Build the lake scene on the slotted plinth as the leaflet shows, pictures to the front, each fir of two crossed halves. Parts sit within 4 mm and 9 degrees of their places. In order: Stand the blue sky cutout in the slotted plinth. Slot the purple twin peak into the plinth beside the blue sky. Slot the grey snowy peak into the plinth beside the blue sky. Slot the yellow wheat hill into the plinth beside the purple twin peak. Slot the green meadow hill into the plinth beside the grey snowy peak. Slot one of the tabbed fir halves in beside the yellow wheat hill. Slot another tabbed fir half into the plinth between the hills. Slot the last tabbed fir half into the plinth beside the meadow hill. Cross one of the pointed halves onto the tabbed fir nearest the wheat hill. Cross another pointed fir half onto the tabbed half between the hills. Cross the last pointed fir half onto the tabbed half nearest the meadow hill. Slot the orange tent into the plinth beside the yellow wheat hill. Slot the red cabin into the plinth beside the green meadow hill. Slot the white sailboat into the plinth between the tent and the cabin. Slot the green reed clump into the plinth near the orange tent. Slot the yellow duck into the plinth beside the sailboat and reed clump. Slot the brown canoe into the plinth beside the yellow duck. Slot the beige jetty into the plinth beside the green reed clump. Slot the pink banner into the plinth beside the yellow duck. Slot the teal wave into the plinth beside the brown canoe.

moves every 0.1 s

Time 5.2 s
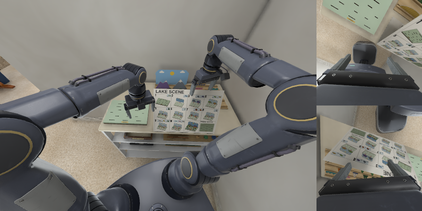C550 R558598357500600500407500464110e567534279 L479612330500600500593500536110e442535264 E479550

R499499499 L499499499
R499496499 L499497499
R499490498e500491500 L500491499e500491500
R500482498e500482500 L500482498e500482500
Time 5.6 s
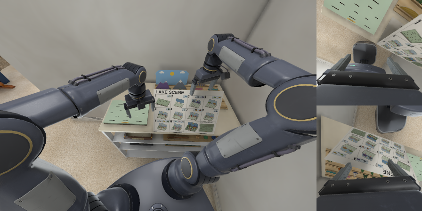C550 R558597356500600500407500464110e567536279 L479612330500600500593500536110e442536264 E479550

R500475498e500477500 L500475498e500477499
R499474499e500479500 L499474498e500478499
R499475499e500479500 L499475499e500479500
R499478499e500480500 L499478499e500480500
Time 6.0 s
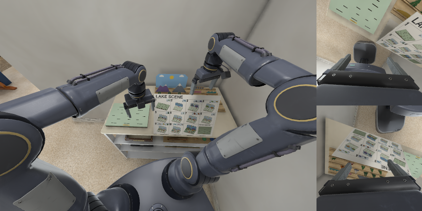C550 R558596357500600500407500464110e567536279 L479610330500600500593500536110e442536263 E479550

R500479499e500480500 L500479499e500480500
R499480498e500480500 L500481498e500480500
R499485498e500479500 L499485498e500480502
R499493498e500487500 Le500487502
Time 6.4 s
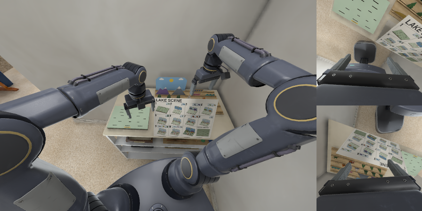C550 R558598357500600500407500464110e567535279 L479612330500600500593500536110e442536263 E479550

L499498499
hold
hold
hold
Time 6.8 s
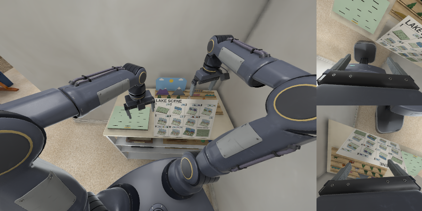C550 R558598357500600500407500464110e567535279 L479612330500600500593500536110e442535264 E479550

hold
B499498505
B497495514
B495491524
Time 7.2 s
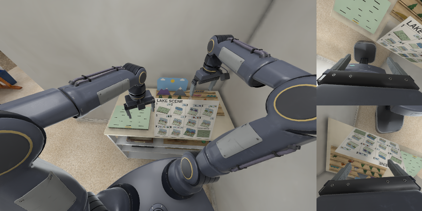C550 R558598356500600500407500464110e567534278 L479612330500600500593500536110e442535264 E479550

B493487534
B492484543
B491481552
B489478559
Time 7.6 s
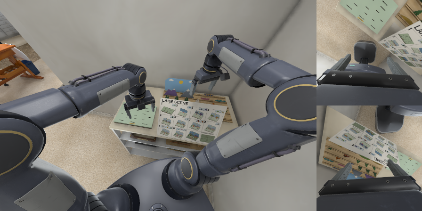C550 R558598357500600500407500464110e566534277 L479612330500600500593500536110e442535265 E479550

B488475567
B487473572
R500499499 B487471577
B486470578
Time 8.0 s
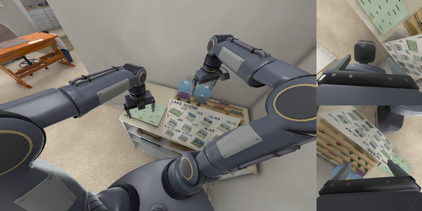C550 R558598357500600500407500464110e566535277 L479612330500600500593500536110e441535266 E479550

B486470580
B486469582
B486469581
B486471578
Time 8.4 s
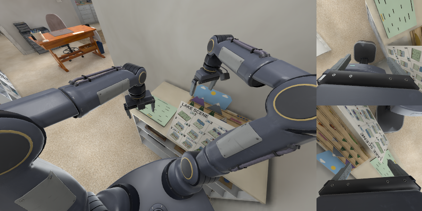C550 R558598357500600500407500464110e566534277 L479612330500600500593500536110e441535266 E479550

B487473573
B487474569
B488475566
B490479557
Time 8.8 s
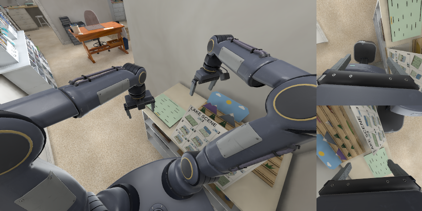C550 R558598357500600500407500464110e566535278 L479612330500600500593500536110e441535265 E479550

B491482549
B492485540
B494489530
B496492522
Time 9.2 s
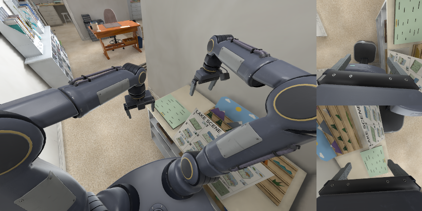C550 R558598357500600500407500464110e566534278 L479612330500600500593500536110e441535264 E479550

B498496511
hold
hold
hold
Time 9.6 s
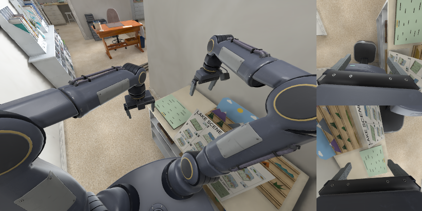C550 R558598357500600500407500464110e567534279 L479612330500600500593500536110e442535264 E479550

hold
E497500
E479501
E449502
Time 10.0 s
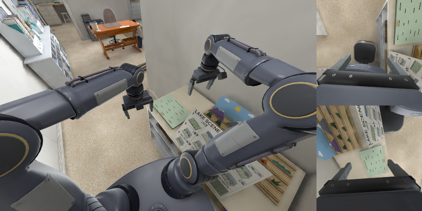C550 R553598359500600500408500460110e565534281 L475612329500600500592500540110e441535261 E477550

E416503
E392504
E388504
E402504
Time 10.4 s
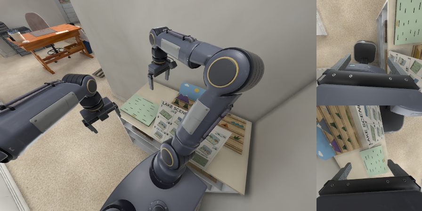C551 R494598369500600500433500425110e538534304 L436612310500600500567500575110e434535233 E452551

E435503
hold
hold
hold
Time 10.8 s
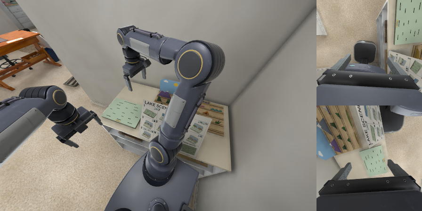C552 R471598366500600500447500415110e525534309 L424612298500600500553500585110e434535222 E442552

hold
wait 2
R503501501500502500460 L496499494
R507504504500504500460 L490499489
R510506507500508500460 L483500482
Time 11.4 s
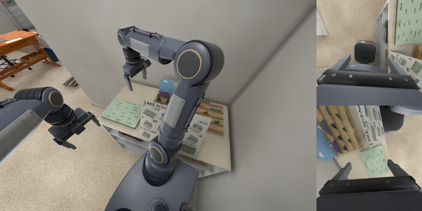C552 R472599367500600500444500417103e525534309 L422611296500600500553500585110e434534221 E442552

R512507509501512500460 L478500476
R515509511501515500465 L472499470
R517510512500517501500 L468499466
R517510513500518501500 L465499463
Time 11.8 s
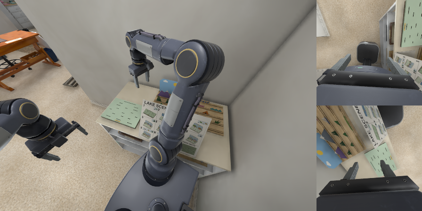C552 R478603373499600500428499431059e524534310 L410612284500600500553500585110e431533211 E442552

R516510513501518500500 L466499464
R515510513501519500500 L467499466
R515509512500519500500 L470500468
R516509512500518501500 L473500471
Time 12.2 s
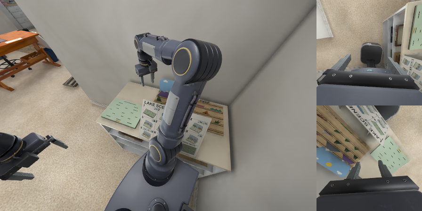C552 R485607379499600500411499453054e523534311 L396612270500600500553500585110e429533202 E442552

R516510512501518501500 L477500475
R515510512501518500500 L482499480
R514509512501518500500 L487499485
R515509512501519500500 L490499489
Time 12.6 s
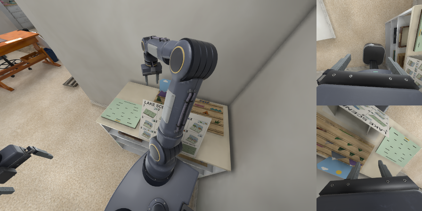C552 R491612385499600501402499479054e522535314 L387612261500600500553500585110e429533198 E442552

R515508511500518500500 L494499492
R514508511500518501500 L497499495
R514509511501518501500
R514509511501518500500
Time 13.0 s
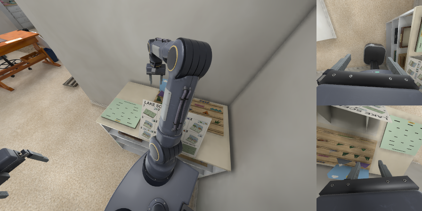C552 R497616390498600502400498507054e520536317 L386611259500600500553500585110e429533197 E442552

R514508512500518500500
R514508511500518500500
R514509511501519500500
R514508511501519501500
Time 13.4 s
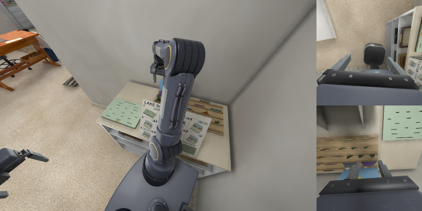C552 R503620396499600503406498534054e518537321 L386611260500600500553500585110e429533197 E442552

R514508510501518501500
R514508510500518500500
R514508511500518500500
R513508511501518500500
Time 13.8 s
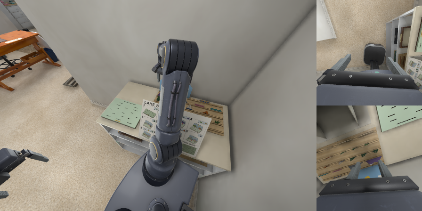C552 R509624401499600503419497558054e516539325 L386611260500600500553500585110e429533197 E442552

R514508511501518500500
R513508510501518501500
R514508510501519501500
R514508510500518500500
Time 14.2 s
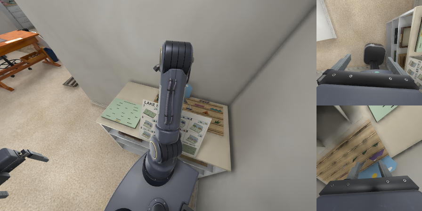C552 R515628406499600504438496578054e514542330 L386611260500600500553500585110e429533197 E442552

R514508511500518500500
R514508511501518500500
R513508511501518500500
R514508510500518501500
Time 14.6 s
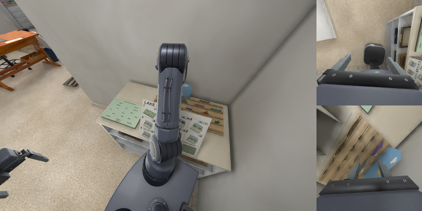C552 R521632411500600504461496592054e512545336 L386611260500600500553500585110e429533197 E442552

R514508510501519501500
R514508510501518500500
R513508510500518500500
R513508511500518500500
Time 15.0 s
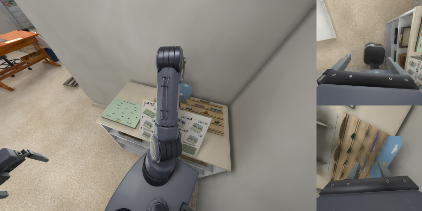C552 R526636416500600504489496599054e511550342 L386611260500600500553500585110e429533197 E442552

R514508511501518500500
R514508510501518500500
R513507509501517501500
R511506508501515501500
